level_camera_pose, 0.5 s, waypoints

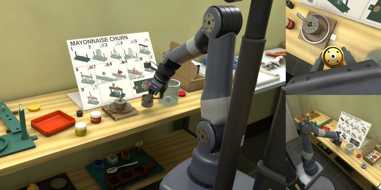R 45 567 1183, -42 90 12, 28 0 96, 53. Camera 625, 2 42 91, 100 -5 0
R511642546458590512528500596053

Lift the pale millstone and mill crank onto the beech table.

R516650546459590515535501594043
